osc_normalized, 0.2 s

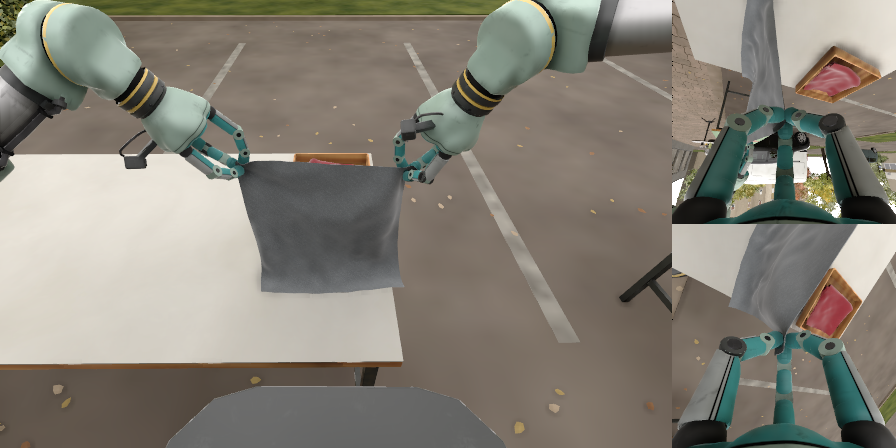R 548 -121 1083, 25 34 -91, 96 2 27, 0, tips 0 -10 145, 6 5 144, -6 4 144. L 547 165 1093, 23 -52 -82, 61 74 -30, 0, tips 0 8 145, 7 -3 145, -8 -3 145. Base. Head 0 45. Camera 108 1 1397, 70 0 -71, 0 -100 0

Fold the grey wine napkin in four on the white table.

[0.048, 0.010, -0.012, -0.002, -0.005, 0.010, 1.00, 0.000, 0.000, 0.000, 0.000, 0.000, 0.000, 0.000, 0.000, 0.000, 0.057, 0.008, -0.003, 0.003, -0.008, -0.008, 1.00, 0.000, 0.000, 0.000, 0.000, 0.000, 0.000, 0.000, 0.000, 0.000, 0.000, 0.000, 0.000, 0.000, 0.000]
